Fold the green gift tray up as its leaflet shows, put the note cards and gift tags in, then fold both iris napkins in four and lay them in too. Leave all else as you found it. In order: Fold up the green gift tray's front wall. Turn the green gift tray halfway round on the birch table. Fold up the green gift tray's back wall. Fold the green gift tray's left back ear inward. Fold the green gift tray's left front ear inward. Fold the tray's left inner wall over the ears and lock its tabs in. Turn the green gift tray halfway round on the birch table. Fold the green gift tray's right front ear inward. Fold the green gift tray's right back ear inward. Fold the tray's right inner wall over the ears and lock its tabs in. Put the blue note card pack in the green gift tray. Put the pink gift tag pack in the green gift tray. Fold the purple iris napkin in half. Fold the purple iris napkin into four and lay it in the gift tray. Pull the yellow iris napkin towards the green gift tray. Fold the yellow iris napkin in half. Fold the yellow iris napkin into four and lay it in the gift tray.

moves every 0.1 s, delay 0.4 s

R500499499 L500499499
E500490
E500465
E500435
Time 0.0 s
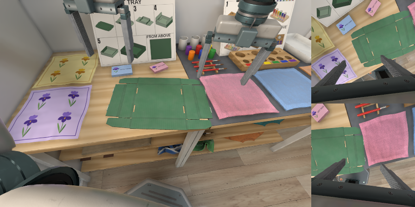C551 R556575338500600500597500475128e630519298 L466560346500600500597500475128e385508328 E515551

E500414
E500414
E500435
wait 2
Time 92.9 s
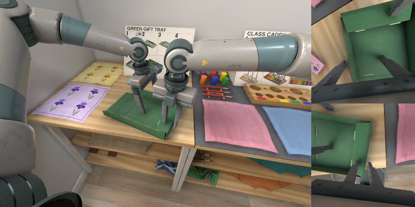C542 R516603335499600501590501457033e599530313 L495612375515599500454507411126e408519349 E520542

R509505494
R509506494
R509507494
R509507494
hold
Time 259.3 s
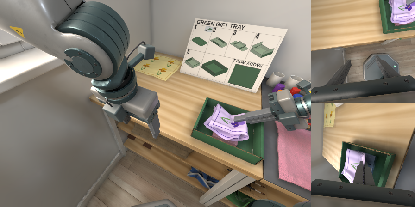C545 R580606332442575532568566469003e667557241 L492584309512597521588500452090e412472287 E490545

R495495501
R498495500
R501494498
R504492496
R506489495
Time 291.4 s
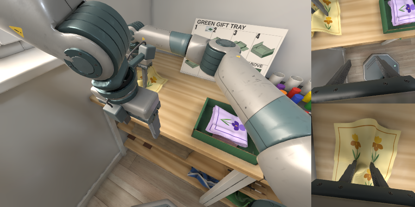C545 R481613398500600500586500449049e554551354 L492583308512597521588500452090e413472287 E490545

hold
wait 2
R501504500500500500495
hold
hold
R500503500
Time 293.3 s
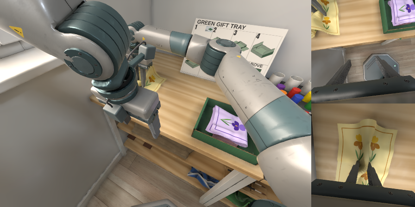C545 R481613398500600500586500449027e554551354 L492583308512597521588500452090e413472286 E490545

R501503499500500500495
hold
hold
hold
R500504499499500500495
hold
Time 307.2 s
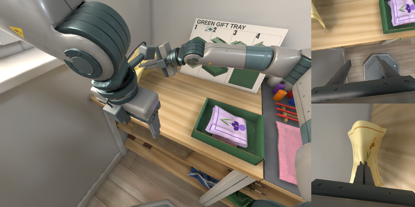C545 R483584396421544543537590475002e616553339 L492584308512597521588500452090e413472286 E490545

R511511493501500502500
R511511492
R511511492500500499500
R511511492498500497500e507494495
R512511492497500495500
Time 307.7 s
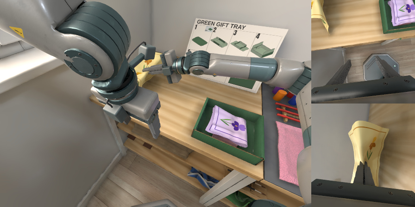C545 R488588394419539544533592478002e622560335 L492584308512597521588500452090e413472286 E490545

R512510491497500494500
R512511491497500493500
R512510492497500494500
R512510492496500494500
R512509491496500494500
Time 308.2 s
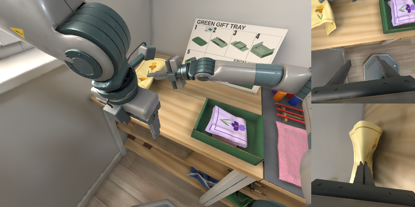C545 R494595390421543543536590476002e627560331 L492584308512597521588500452090e413472287 E490545

R512510491497500494500
R512510491497500494500
R513510492497500494500
R513509492496500493500
R513509491496500493500
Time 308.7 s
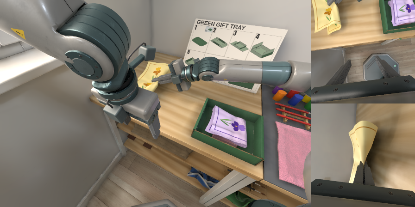C545 R500600387425552541544585471002e630556329 L492584308512597521588500452090e413472287 E490545

R513509491497500494500
R513510491497500494500e503491497
R513509491497499494500e503491497
R513508491497499494500
R512508491497500494500
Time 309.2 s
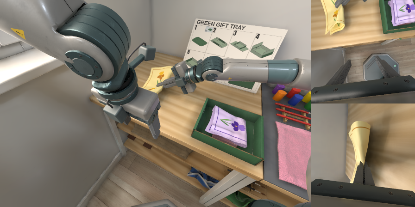C545 R506604384431561538552579467002e632554327 L492584308512597521588500452090e413472287 E490545

R508505494497500496500
hold
hold
R499500499500500499500
hold
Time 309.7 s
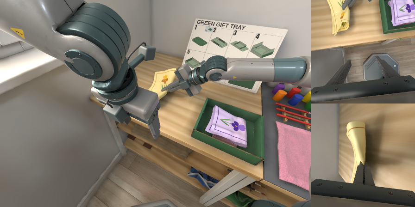C545 R512609380436569535558573464002e633551326 L492584308512597521588500452090e413472287 E490545

hold
hold
R498497500500500500513
R497496501500500500524
R496494501
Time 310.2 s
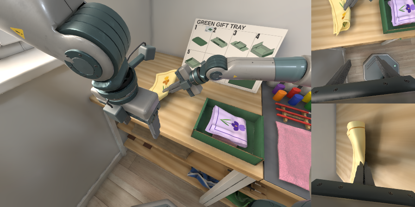C545 R513609380437570534560571463002e633551326 L492584308512597521588500452090e413472287 E490545

R496495501
R498495499
R502495498
R506492495
R509490494
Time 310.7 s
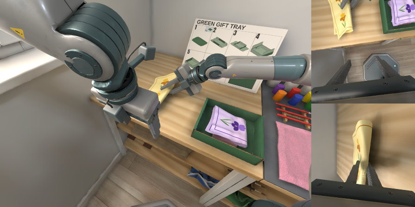C545 R512608380437570534560571463026e632550326 L492584308512597521588500452090e413472287 E490545

R512487492
R513485491
R515484490
R515483489
R516481490
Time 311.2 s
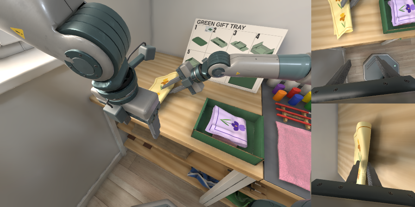C545 R515605379437570534560571463026e635549324 L492584308512597521588500452090e413472287 E490545

R515480490500501500505
R511482493497502497500
R505485496493504494506
R500486498490505491500e485478514
R499486499490505491505e481476516
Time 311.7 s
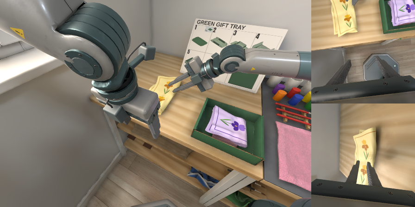C545 R522597375437570534560571463029e641547317 L492584308512597521588500452090e413472287 E490545

R499486498490506491500
R500487498490505491500
R500491498493504494500
hold
hold
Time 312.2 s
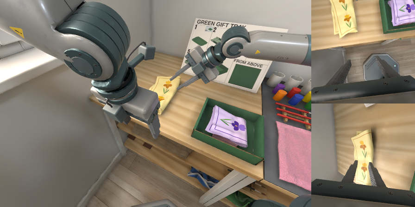C545 R524591374448581528564559450040e636538321 L492584308512597521588500452090e413472287 E490545

hold
R494498499497505497503
R488498498493511495504
R483498497490515494500
R482499495489516493503
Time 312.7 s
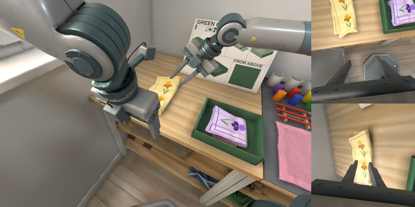C545 R524589374453585525565552444040e633534324 L492584308512597521588500452090e413472287 E490545

R483498495489516493500
R482498494489516494500
R481499495489516494500
R479500494489516494504e461483517
R479500494490516493500
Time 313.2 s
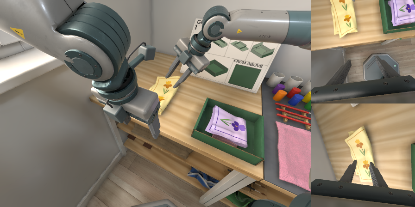C545 R518589373466592521555537425047e621527332 L492584308512597521588500452090e413472287 E490545

R478500494491516494500
R477502494493517494500
R476504494494518494505
R475506493494518493500
R474507493494518494500
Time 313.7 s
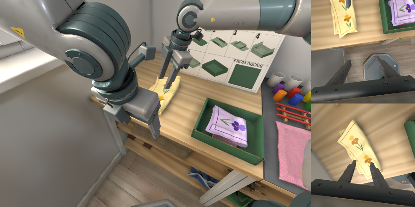C545 R509589371480597512536518409051e604520339 L492584308512597521588500452090e413472286 E490545

R473509492494518494500
R473510492495518494504e455494508
R472511491495518493500
R472511492495517494500
R480508494496512496500
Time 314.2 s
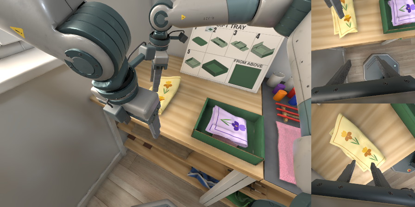C545 R497592368492600506510506401056e585516344 L492584308512597521588500452090e413472286 E490545

hold
hold
hold
hold
R496503492500495500516
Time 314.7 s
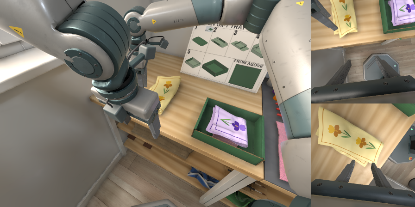C545 R488596365501600499488499401060e569515346 L492584308512597521588499452090e414472286 E490545

R492508485500490500527
R490512481499487500500
R491514483499486500503
R494515487499487500500
R497516492499489501500
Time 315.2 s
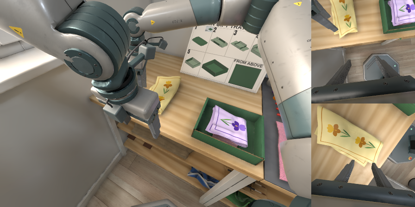C545 R486597363501600499494499400087e568515346 L492584308512597521588500452090e413472286 E490545

R499517496499493501500
R500519498
R500521499500499500500
R500521499
R500514499
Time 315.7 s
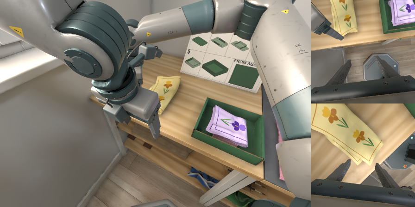C545 R484605358500600498512498401090e566520348 L492584308512597521588500452090e413472286 E490545

hold
hold
hold
hold
R500500499
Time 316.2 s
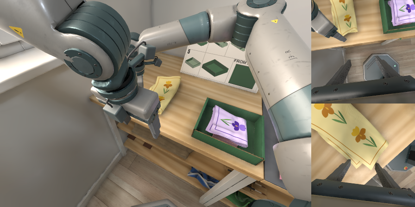C545 R484612358500600498513498401090e565524350 L492584308512597521588499452090e413472286 E490545

R500501499
R500502499
hold
R500502499
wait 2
R500501499
hold
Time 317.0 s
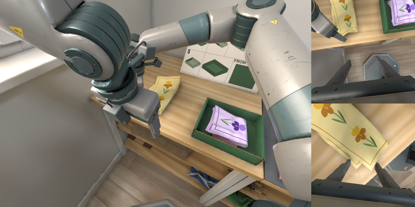C545 R484613358500600498513498401090e565525350 L492584308512597521588500452090e413472286 E490545

R500501499499500500496
hold
R500501500499500500496
R500501501
R500501501500500500496
R500501502
R500501501499500500496
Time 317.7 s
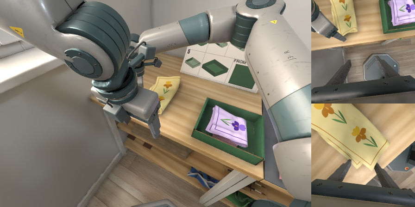C545 R484613358500600498513498401086e565525350 L492584308512597521588500452090e413472286 E490545

R500501502
R500501501499500500497
R500501502
R500501501500500500496
R500501502
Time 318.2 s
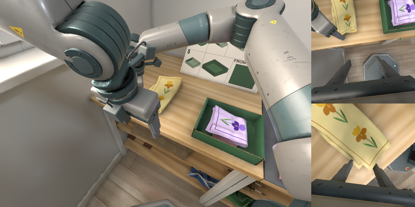C545 R484613359500600499513499401073e565525350 L492584308512597521588500452090e413472286 E490545

R500501502499500500496
R500501502
R500501501499500500496
R500501502
R500501502500500500497
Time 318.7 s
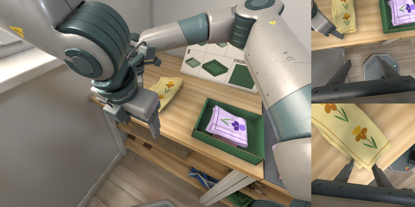C545 R483613361500600499513499401066e565525350 L492584308512597521588500452090e413472286 E490545

R500501502
R500501501500500500496
R500501501
R500501501499500500496
R500501502
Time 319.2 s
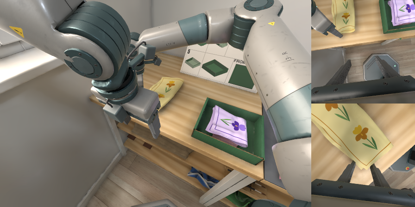C545 R483613362500600498513498401054e565526350 L492584308512597521588500452090e413472286 E490545

R500501502
hold
hold
hold
R500501499500500500505
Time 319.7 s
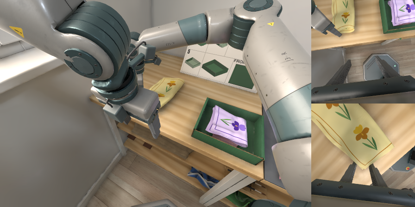C545 R483613363500600498513498401045e565526350 L492584308512597521588500452090e413472286 E490545

R500501498
R500501497500500500507
R500500496
R501500496499500500507
R501500495
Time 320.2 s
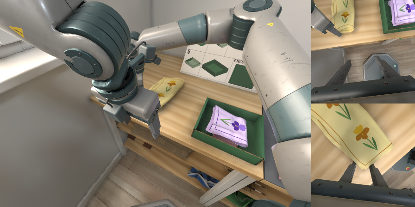C545 R483613363500600498513498401050e564526350 L492584308512597521588500452090e413472287 E490545

R501501494500500500508
R501501493
R501500494
R501500495
hold
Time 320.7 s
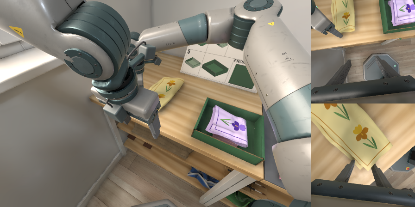C545 R483613362500600498512498401070e565526350 L492584308512597521588500452090e413472286 E490545

hold
R500500498
hold
R500500499499500500495 L501500500501499500487
R500500500499500500496 L506500506504495500500
R500500500499500500492 L512500512507491500478
R500500501499500500496 L516501517510488499500
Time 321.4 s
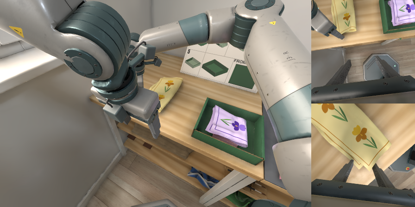C545 R484613361500600499513499401070e565526350 L492584308512597521588500452090e413472286 E490545

R500500502500500500494 L516502520511487499488e544484491
L514503522511486499500e547486491
R499500501500500500497 L513503523511486500489e547489492
R499500502 L512504524511486499500e547494495
R500500502500500500496 L512504524511486499490
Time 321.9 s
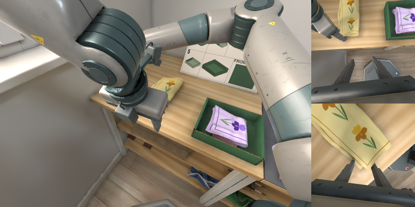C545 R483613361500600498513498401061e565526350 L496584313509595531593503462053e422468285 E490545

R500500502 L511504525511487499500
R500500502500500500496 L510504525511487500491e537508509
R499500502 L509506526510488499500e525515520
R499500502 L509507527509489498492e516521528
L507508530508490497500
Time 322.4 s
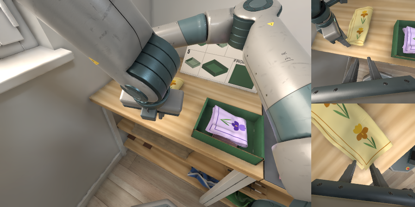C545 R483613362501600498512498401050e564526350 L502586325500587549599507487031e447464281 E490545

L506509532507490497494
L504510534507491497500e512520523
L503511536507491497494e504527531
L501513538507491497500e498532535
L500513537507491497500e493536537
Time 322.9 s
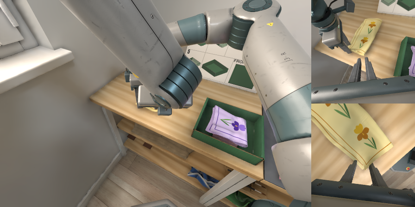C545 R483613363501600498512498401046e564526350 L506590339493580559600505505007e457471291 E490545

L499508525e494527527
L499503511
hold
hold
hold
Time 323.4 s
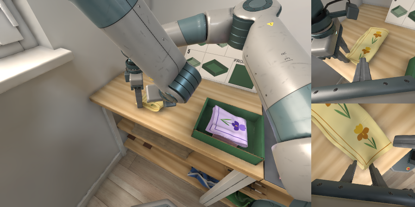C545 R483613363501600498512498401045e564526350 L507596355488575565598500519000e456484304 E490545

L499503500
L499507500
L499510499e499511509
L499511499e497515512
L499511499e494517514
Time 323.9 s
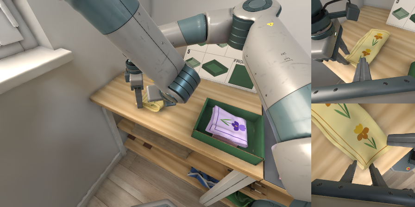C545 R483613363501600498512498401046e564526350 L507596355487575566598500519000e456485305 E490545

L499510499e494517515
L500510499
L501510499
L502511498e501514509
L502510498e498516511
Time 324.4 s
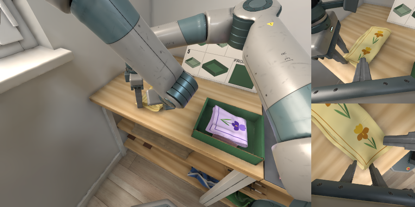C545 R483613363501600498512498401046e564526350 L506601356487575565598500519000e455490310 E490545

L502510498e496519513
L502510498e496518513
L502510497e499516510
L502509497
L502506498
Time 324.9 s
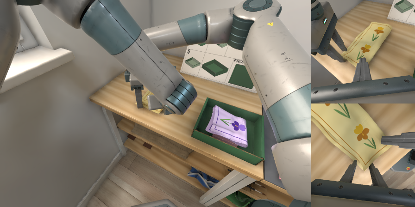C545 R483613363501600498512498401046e564526350 L507606355487575565598500519000e455495313 E490545

hold
hold
hold
L499500499
L499501499
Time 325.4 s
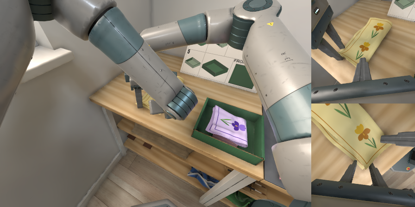C545 R483613363501600498512498401046e564526350 L508610355488574566598500519000e456501317 E490545

L499502499
L499502499
L500502499
L500503499
L500503499
L499503499
L499504499
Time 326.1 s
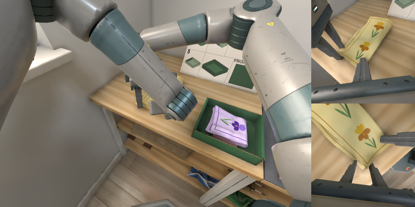C545 R483613363501600498512498401046e564526350 L508611355488575565598500519000e456502317 E490545

L499503499
hold
hold
hold
hold
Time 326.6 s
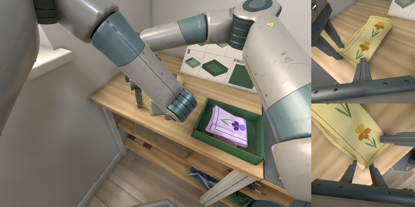C545 R483613363501600498512498401046e564526350 L508611355488574566598499519000e456502318 E490545

L499502499
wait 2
R500500497499500500510
R500500494499500500529
R501500491
R500499489 L500502499
R500493491
R500485496500500500503
R499473506500502500500
R499466514501504500503
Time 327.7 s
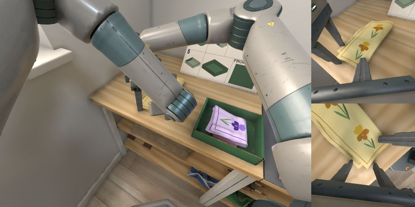C545 R483613362501600498512498401075e565526350 L508611355488574566598499519000e456502318 E490545

R502466520501506500500
R506471521501508500504
R513478523501510500500
R519483525500512500503
R526486528500513500500e515495497
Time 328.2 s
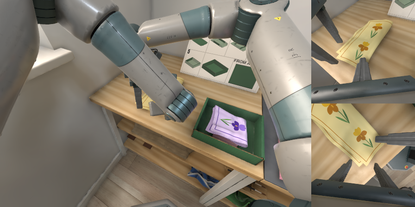C545 R483603363500600498509498400081e565521348 L508611355487574566598499519000e456502318 E490545

R529489529500514499500
R532491529501514499500
R533493528501514499500
R533495526501513500500
R532498523500513500503
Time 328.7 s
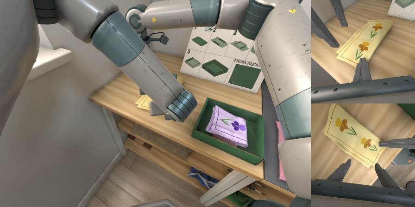C545 R491595375500600499492499400088e571518347 L508611355487574566598499519000e456502318 E490545

R534501519500512500500
R535503515500512499500
R538505511501512499500
R539507507501512499500e527503494
R541509504500511500500e531504492
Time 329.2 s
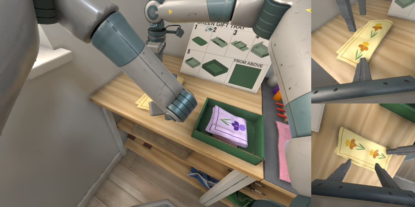C545 R506593387500600499471499404091e581519346 L508611355487574566598500519000e456502318 E490545

R540510503500511500500
R528507501
R513503500500504499500
hold
R499499499 L499502499500500499500
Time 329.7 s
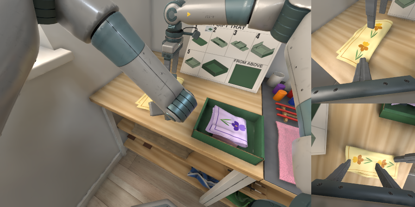C545 R522596391500600499456499410091e591520344 L508611355487574566598500519000e456502318 E490545

hold
hold
R500504499
R500509498
R500513498
